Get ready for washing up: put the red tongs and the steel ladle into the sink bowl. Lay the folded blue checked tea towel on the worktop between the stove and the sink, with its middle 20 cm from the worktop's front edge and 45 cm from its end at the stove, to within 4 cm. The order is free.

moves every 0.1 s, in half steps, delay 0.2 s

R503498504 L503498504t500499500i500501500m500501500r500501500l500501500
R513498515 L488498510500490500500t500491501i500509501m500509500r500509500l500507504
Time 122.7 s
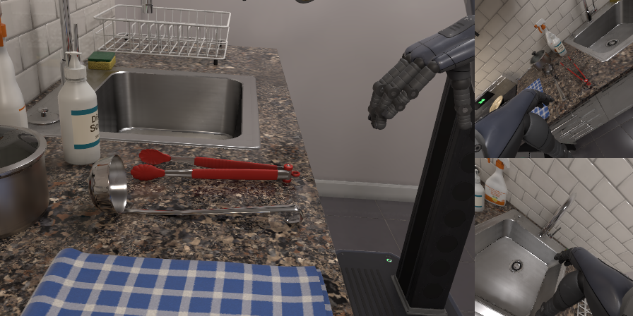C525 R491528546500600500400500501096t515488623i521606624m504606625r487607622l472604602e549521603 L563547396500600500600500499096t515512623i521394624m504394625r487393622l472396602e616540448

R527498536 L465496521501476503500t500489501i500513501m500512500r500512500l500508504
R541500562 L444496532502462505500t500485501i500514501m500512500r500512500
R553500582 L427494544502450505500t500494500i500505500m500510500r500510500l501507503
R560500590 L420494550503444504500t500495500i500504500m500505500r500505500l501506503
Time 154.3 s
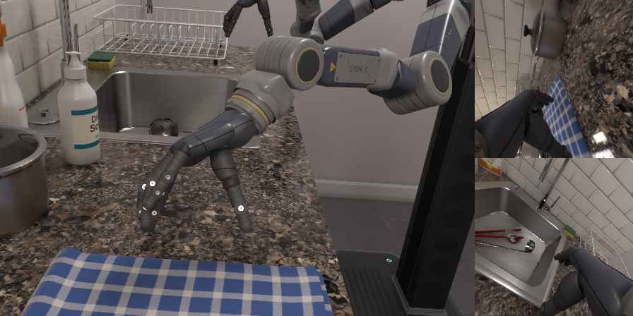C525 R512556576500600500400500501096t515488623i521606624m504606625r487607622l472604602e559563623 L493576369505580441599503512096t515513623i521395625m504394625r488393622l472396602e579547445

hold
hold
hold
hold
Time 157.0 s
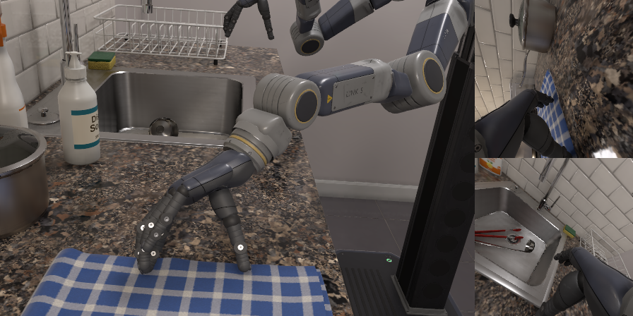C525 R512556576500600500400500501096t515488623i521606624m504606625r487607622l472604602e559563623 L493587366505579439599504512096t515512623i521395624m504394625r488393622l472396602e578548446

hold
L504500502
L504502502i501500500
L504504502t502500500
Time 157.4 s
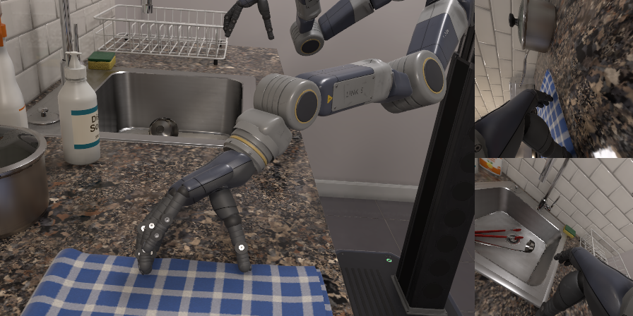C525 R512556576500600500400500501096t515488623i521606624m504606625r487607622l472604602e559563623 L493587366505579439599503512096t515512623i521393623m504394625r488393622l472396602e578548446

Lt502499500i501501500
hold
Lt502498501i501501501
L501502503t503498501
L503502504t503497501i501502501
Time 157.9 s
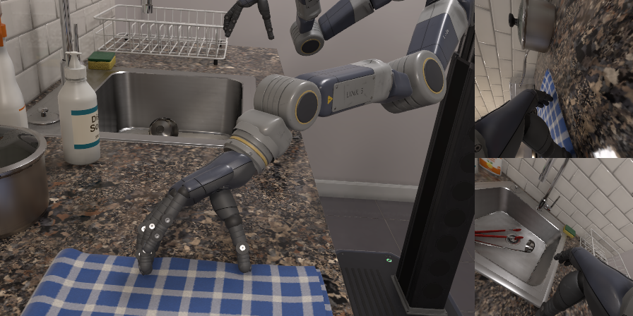C525 R512556577500600500400500501096t515488623i521606624m504606625r487607622l472604602e559563623 L493587366505579439599503512096t514512622i521393623m504394625r488393622l472396602e578548446

L503504517t503496501
L503504535
L500504558i501502500e527540509
L500504576t504499500
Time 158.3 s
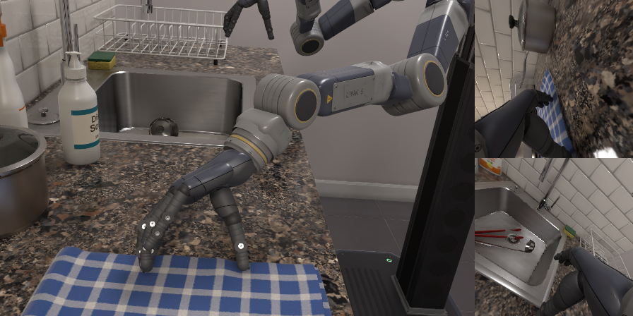C525 R512556576500600500400500501096t515488623i521606624m504606625r487607622l472604602e559563623 L493587368505579438599504512096t514510623i521394624m504394625r488393622l472396602e578549447

L499504587
L500504589t505500500
L500504589i501503501
L500504589t505500500i501504502
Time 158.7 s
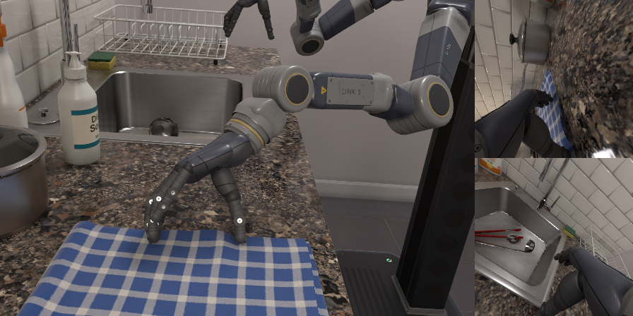C525 R512556577500600500400500501096t515488623i521606624m504606625r487607622l472604602e559563623 L493587386505579438599504512096t514508623i521395624m504394625r488393622l472396602e585561451

L500504591i501506502
L500504591t505499500i501507502
L500504591t505500500i502507502e504522524
L500504591t505500500
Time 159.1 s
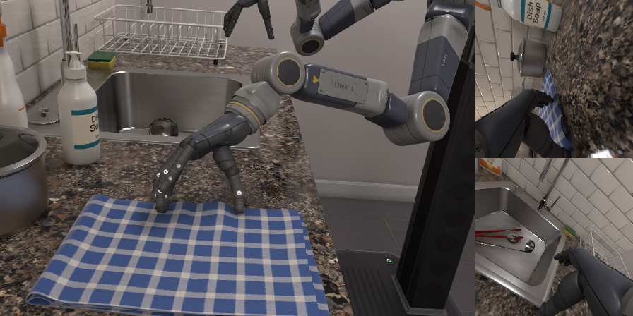C525 R512556576500600500400500501096t515488623i521606624m504606625r487607622l472604602e559563623 L492587402504579438599504512096t515509623i520398625m504394625r488393622l472396602e587567455

L500506591i502505501
L500506591
L498506590
L498506590
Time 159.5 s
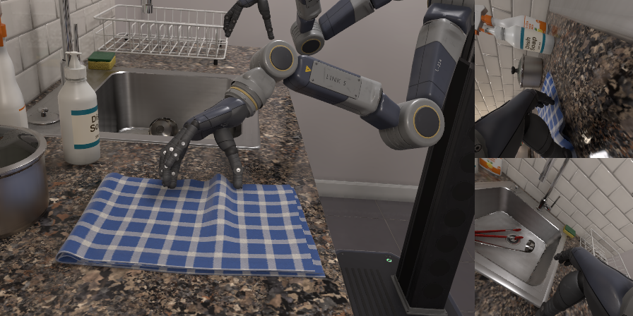C525 R512556576500600500400500501096t515488623i521606624m504606625r487607622l472604602e559563623 L492587421504578438599504512095t516509623i520404626m504394625r488393622l472396602e588572461

L500506580
L502506563
L501506538
L501506516i502502501
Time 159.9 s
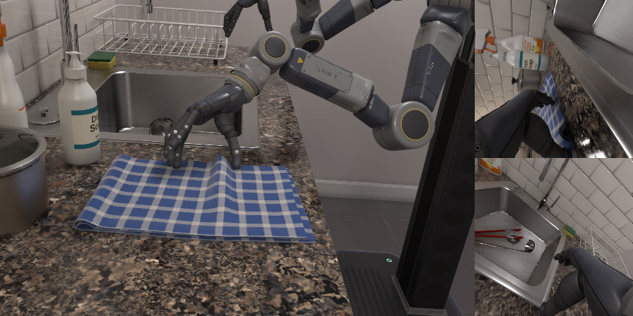C525 R512556577500600500400500501096t515488623i521606624m504606625r487607622l472604602e559563623 L491586438504578438599504512095t516509623i520405626m504394625r488393622l472396602e587576467

hold
hold
Lt503500500i502501500
L501506503501500498500i503500500
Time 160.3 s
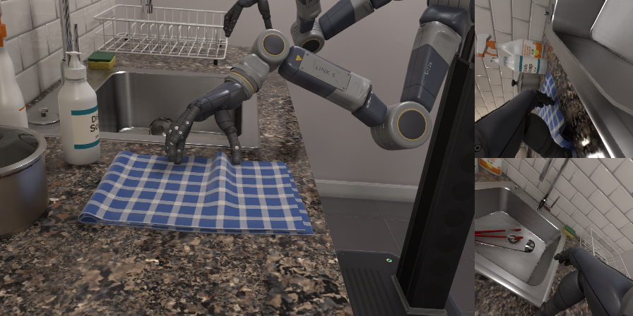C525 R512556577500600500400500501096t515488623i521606624m504606625r487607622l472604602e559563623 L491586441505579438599504512094t516509623i520405627m504394625r488393622l472396602e586576468

hold
hold
Li503499500
hold
Lt502500500
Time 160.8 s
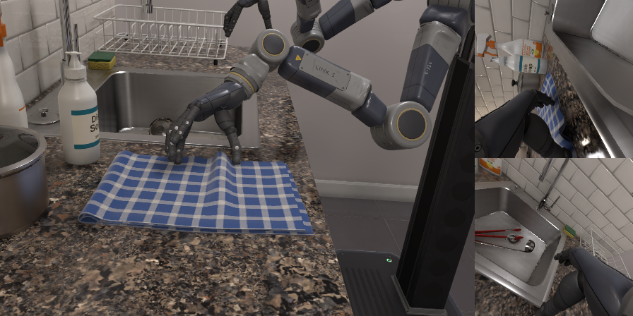C525 R512556577500600500400500501096t515488623i521606624m504606625r487607622l472604602e559563623 L491586441505578438599504513095t516509623i521405627m504394625r488393622l472396602e586576468

hold
L503494504i502499500e495492491
L502474505
L504446502t500501501i502499500
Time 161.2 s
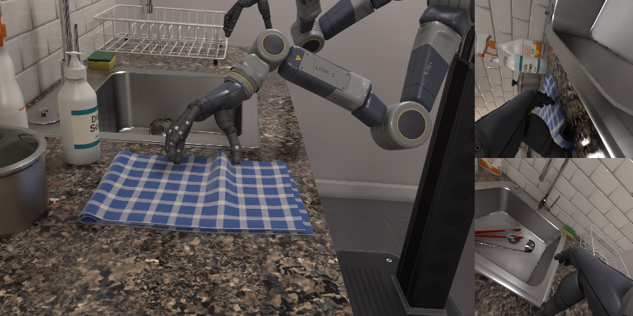C525 R512556577500600500400500501096t515488623i521606624m504606625r487607622l472604602e559563623 L491586441505579438599504513095t517509623i521403627m504394625r488393622l472396602e586576467

L510420503t498503501i499494499
L525412508t497503500i499492498
L544418515i498493498
L556428517
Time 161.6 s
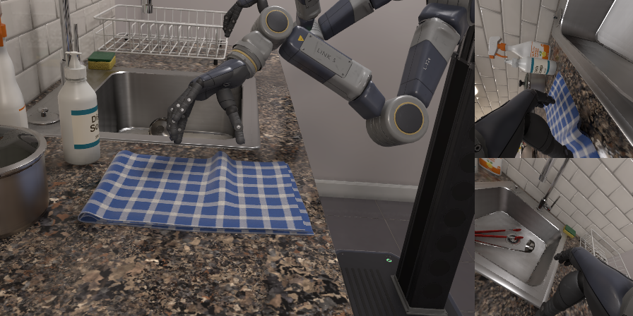C525 R512556576500600500400500501096t515488623i521606624m504606625r487607622l472604602e559563623 L493574442505579439599503512096t517511623i522399626m504394625r488393622l472396602e583572465

L561436517
L556448514e501490485
L544460511
L527476509
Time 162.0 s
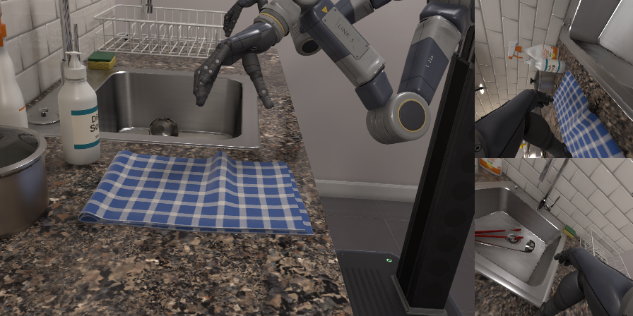C525 R512556576500600500400500501096t515488623i521606624m504606625r487607622l472604602e559563623 L506558445505579439599504512096t515512623i521395624m504394625r488393622l472396602e582570462

L512490504
hold
hold
hold
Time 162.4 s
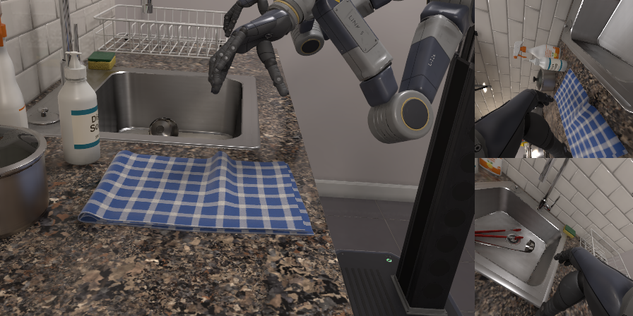C525 R512556576500600500400500501096t515488623i521606624m504606625r487607622l472604602e559563623 L509555446505579439599503512096t515512623i521395624m504394625r488393622l472396602e582569461

hold
hold
hold
hold
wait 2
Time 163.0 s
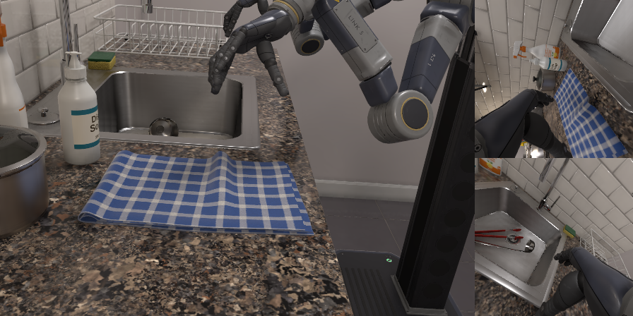C525 R512556576500600500400500501096t515488623i521606624m504606625r487607622l472604602e559563623 L509555446505579439599503513096t515512623i521395624m504394625r488393622l472396602e582569461

hold
hold
hold
hold
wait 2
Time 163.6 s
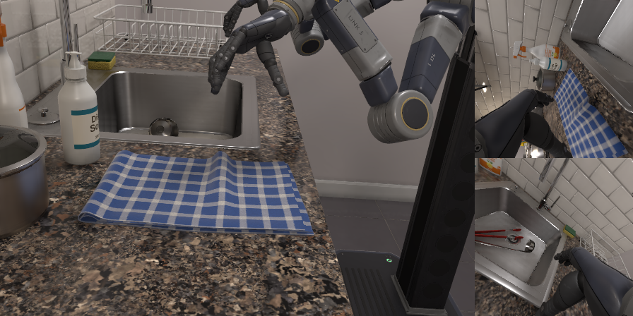C525 R512556576500600500400500501096t515488623i521606624m504606625r487607622l472604602e559563623 L509555446505579439599503513096t515512623i521395624m504394625r488393622l472396602e582569461

hold
hold
hold
hold
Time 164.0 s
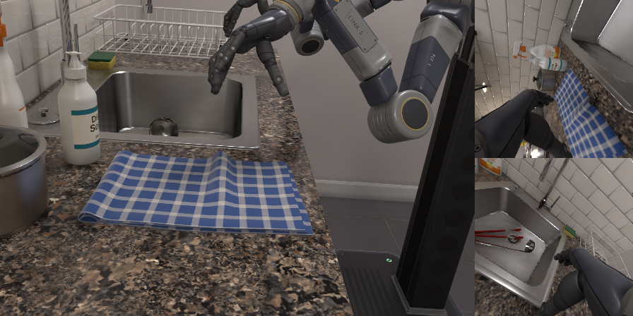C525 R512556576500600500400500501096t515488623i521606624m504606625r487607622l472604602e559563623 L509555446505579439599503513096t515512623i521395624m504394625r488393622l472396602e582569461

done
